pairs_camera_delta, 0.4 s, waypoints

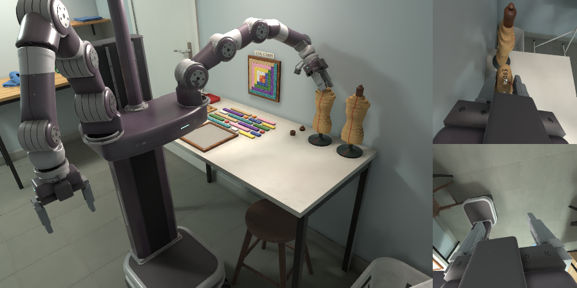R -358 176 770, 6 87 49, -74 37 -56, 94. L 480 -251 1370, 44 89 -12, -81 34 -48, 39. Base. Camera 1514, -6 -87 -49

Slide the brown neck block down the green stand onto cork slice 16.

R: position x=+0 y=+0 z=+0 rotation rx=+0.0 ry=+0.0 rz=-0.1 | L: position x=-42 y=-46 z=+10 rotation rx=+3.7 ry=+8.3 rz=-0.7 grip=-1 | base forward=+0 left=+0 turn_left=+0.0
